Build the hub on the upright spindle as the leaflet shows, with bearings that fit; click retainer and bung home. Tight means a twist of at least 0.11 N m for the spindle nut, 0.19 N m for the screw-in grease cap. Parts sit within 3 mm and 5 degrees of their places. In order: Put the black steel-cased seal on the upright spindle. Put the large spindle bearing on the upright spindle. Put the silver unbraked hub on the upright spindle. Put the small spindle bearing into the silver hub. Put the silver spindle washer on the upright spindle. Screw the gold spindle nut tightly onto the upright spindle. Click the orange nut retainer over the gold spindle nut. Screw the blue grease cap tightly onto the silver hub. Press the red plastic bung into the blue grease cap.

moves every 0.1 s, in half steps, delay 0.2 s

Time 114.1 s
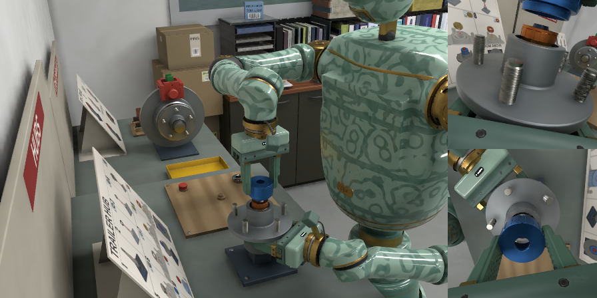C525 R517622454500600500409500458053e500575524 L514645454420503560560500580080e628655437

R498512502 L502500500500500500460
R500516502 L500500500500500500490
R502518500 L500500500500500500490
R502516500 L500500500500500500490
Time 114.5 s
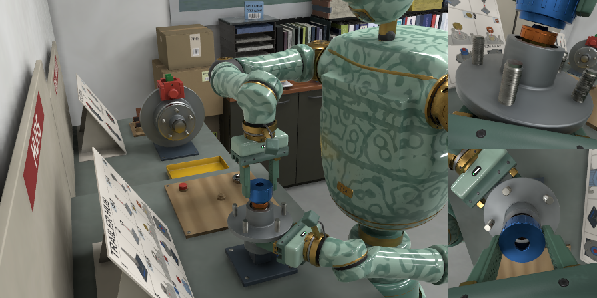C525 R517624454500600500409500458053e500578524 L514645454420503560560500580065e628655436

R500514500
R500512500
R500508500
hold
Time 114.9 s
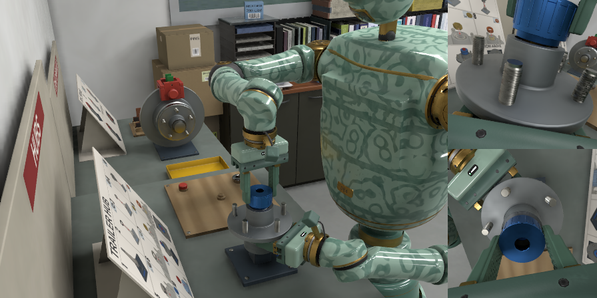C525 R517628454500600500409500458053e500580524 L514645454420503560560500580065e628655437

hold
hold
R500502500500550500500
R500502500500600500500
R500502500500618500500
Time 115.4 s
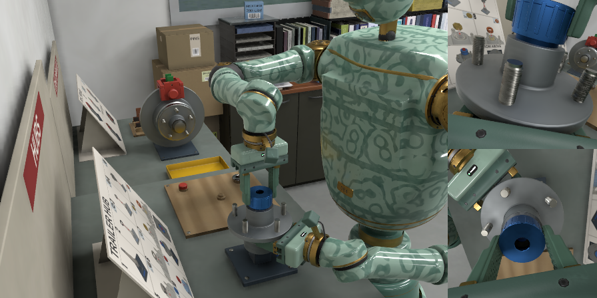C525 R517628454500600500408500462053e500579524 L514645454420503560560500580065e628655436

R500502500500618500500
R500502500500618500500
R500500500500618500500
R500500500498618500500
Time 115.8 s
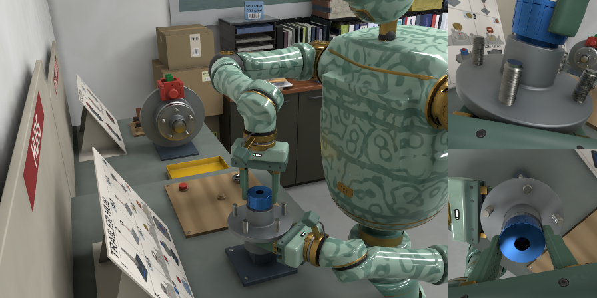C525 R517628454500600500412500547053e501570524 L514645454420503560560500580065e628655437

R500500500498618500500e510452502
R500500500498618498500
R500500500498620500500
R500500502498618500500
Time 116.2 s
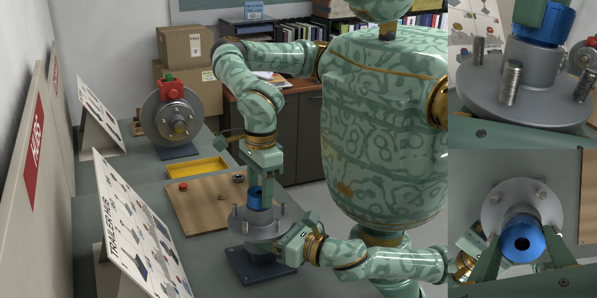C525 R517628454500600500481499598053e503560523 L514645454420503560560500580065e628655436

R502500502498616500500e520456494
R502500502498618500500
R502500502498618500500
R502500502500620500500e520470494
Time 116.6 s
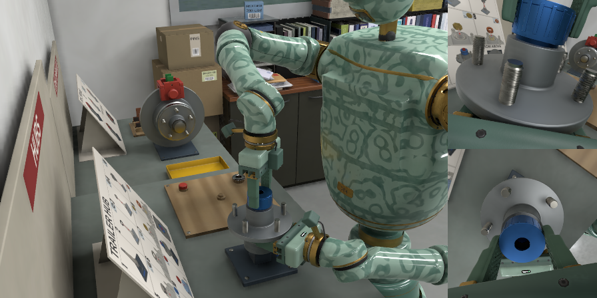C525 R517628454500600500565500576053e507551522 L514645454420503560560500580065e628655437

R502500502500618500500e509488496
R502500502500618500500e504494499
R502500502500618500500e500500500
R502500502500618500500e500500500
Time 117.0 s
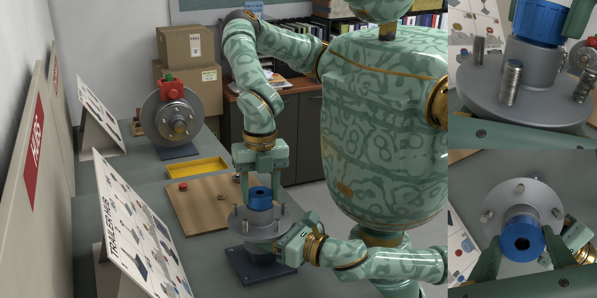C525 R516628453500600500599500485053e510547521 L514645454420503560560500580065e628655437

R503500503500616500500e502496502
R503500503500616500500e500500500
R503500503500618500500e500500500
R503500503498620500500e498502500
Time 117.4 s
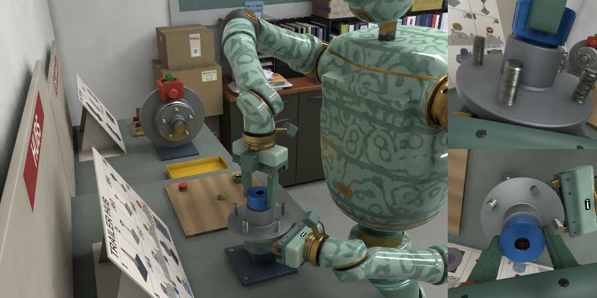C525 R516628454500600500560500420053e510547521 L514645454420503560560500580065e628655437

R504500501498608500500
R504498501500568500500
R504498501500524500500e500500500
hold
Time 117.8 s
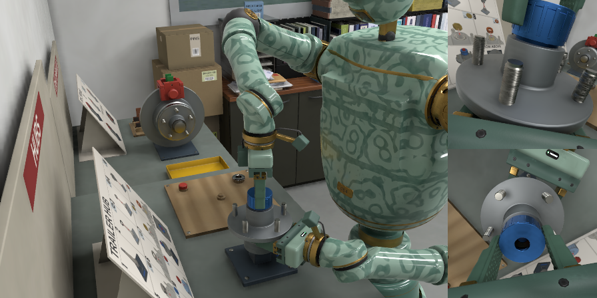C525 R516628454500600500479500402053e511545521 L514645454420503560560500580065e628655437

hold
R504500501500498500517
hold
hold
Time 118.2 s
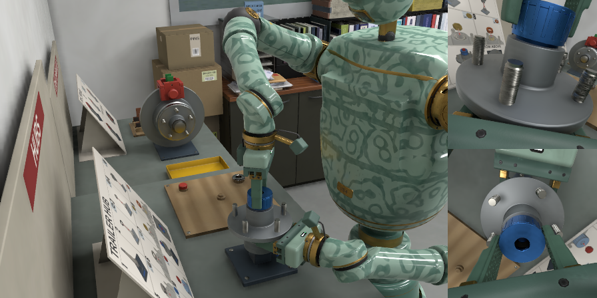C525 R516628454500600500476500403070e511546521 L514645454420503560560500580065e628655436

hold
R500498500500490500500
R500498500500450500500
R498500500500406500500
